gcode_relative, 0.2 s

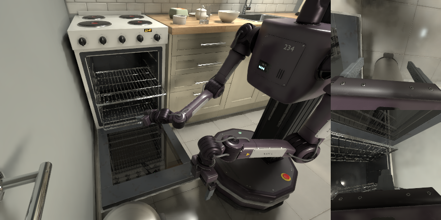R 623 -339 457, 55 -70 -46, 78 62 0, 0. L 481 146 447, 4 3 -100, -3 100 3, 110. Camera 758 446 1091, -29 -75 -59, -94 35 3

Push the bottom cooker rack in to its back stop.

T1 G91 G1 X0.1 Y0.7 Z-19.7 A0.0 B0.0 C0.0 S0.3
T2 G91 G1 X0.1 Y-0.1 Z-20.0
